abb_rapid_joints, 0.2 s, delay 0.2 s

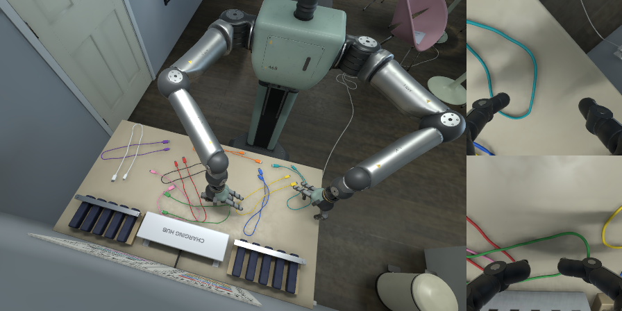R joints 92 23 -112 78 -65 1 48, 624 -139 59, 11 3 -99, -15 99 1, 25, tips 0 -22 129, 23 101 130, 0 20 130, -23 102 130. L joints 95 47 -116 100 -60 0 3, 535 257 53, 6 -10 -99, 76 65 -2, 73, tips 0 46 145, 23 -102 130, 0 -44 147, -23 -102 129. Torso joints 771. Base. Camera 858 -48 966, -46 -8 -89, -26 96 5
T_ROB_R: MoveAbsJ [91.7,22.6,-111.8,78.0,-64.5,1.2,48.0], vmax, fine, tool0;
T_ROB_R: g_MoveTo 24.8;
T_ROB_R: Set_thumb [0.0,-22.2,128.9];
T_ROB_R: Set_index [23.0,101.3,130.4];
T_ROB_R: Set_middle [0.0,20.3,130.3];
T_ROB_R: Set_ring [-23.0,102.2,129.6];
T_ROB_L: MoveAbsJ [95.0,47.3,-116.4,99.9,-60.2,0.1,2.6], vmax, fine, tool0;
T_ROB_L: g_MoveTo 72.6;
T_ROB_L: Set_thumb [0.0,46.1,145.0];
T_ROB_L: Set_index [23.0,-102.2,129.6];
T_ROB_L: Set_middle [0.0,-44.2,146.7];
T_ROB_L: Set_ring [-23.0,-102.4,128.8];
Set_torso [770.8];
Set_base [0.0,0.0,0.0];

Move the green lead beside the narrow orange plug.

T_ROB_R: MoveAbsJ [88.3,14.1,-111.6,67.8,-64.0,2.2,48.2], vmax, fine, tool0;
T_ROB_R: g_MoveTo 24.9;
T_ROB_R: Set_thumb [0.0,-22.3,128.7];
T_ROB_R: Set_index [23.0,102.1,129.5];
T_ROB_R: Set_middle [0.0,20.8,130.2];
T_ROB_R: Set_ring [-23.0,102.2,129.0];
T_ROB_L: MoveAbsJ [95.0,47.3,-116.4,100.0,-60.2,0.0,2.7], vmax, fine, tool0;
T_ROB_L: g_MoveTo 72.7;
T_ROB_L: Set_thumb [0.0,46.3,145.1];
T_ROB_L: Set_index [23.0,-103.5,128.4];
T_ROB_L: Set_middle [0.0,-44.1,146.8];
T_ROB_L: Set_ring [-23.0,-102.7,128.7];
